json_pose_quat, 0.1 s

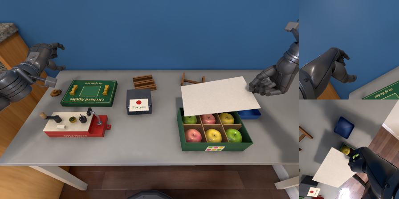R 449 -339 234, 8 75 -65, -12 -64 -76, 0, tips 18 69 106, 21 77 126, 5 41 64, -10 38 59, -22 37 54. L 600 356 260, 78 -8 -62, -61 6 -79, 40, tips 15 -9 124, 15 -85 126, 6 -44 74, -10 -40 66, -21 -39 60. Base. Head 0 46. Camera 96 0 571, 66 0 -75, 0 -100 0
{"right": {"position": [0.449, -0.339, 0.234], "rotation": [0.416, -0.906, 0.073, -0.013], "gripper": 0.000, "thumb": [0.018, 0.069, 0.106], "index": [0.021, 0.077, 0.126], "middle": [0.005, 0.041, 0.064], "ring": [-0.010, 0.038, 0.059], "little": [-0.022, 0.037, 0.054]}, "left": {"position": [0.600, 0.356, 0.260], "rotation": [0.292, -0.602, 0.669, -0.325], "gripper": 0.040, "thumb": [0.015, -0.009, 0.124], "index": [0.015, -0.085, 0.126], "middle": [0.006, -0.044, 0.074], "ring": [-0.010, -0.040, 0.066], "little": [-0.021, -0.039, 0.060]}, "base": [0.000, 0.000, 0.000], "head": [-0.001, 0.798]}

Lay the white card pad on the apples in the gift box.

{"right": {"position": [0.407, -0.354, 0.235], "rotation": [0.407, -0.912, 0.057, 0.004], "thumb": [0.018, 0.076, 0.100], "index": [0.020, 0.066, 0.124], "middle": [0.005, 0.040, 0.064], "ring": [-0.010, 0.038, 0.060]}, "left": {"position": [0.600, 0.356, 0.261], "rotation": [0.293, -0.602, 0.669, -0.325], "middle": [0.006, -0.044, 0.073]}, "head": [-0.002, 0.799]}
